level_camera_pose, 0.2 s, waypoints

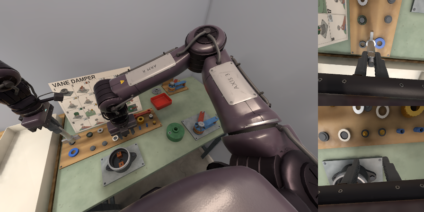R -158 480 261, -4 100 6, 89 1 46, 46. L -435 400 244, 0 100 0, 44 0 -90, 14. Base. Camera 569, 0 73 69, 100 0 0
R460620315496600506589501546046 L391600311500600500544500410014 B500500500

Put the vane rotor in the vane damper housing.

R464620328495599511589500546046 L403598307500600500544500410000
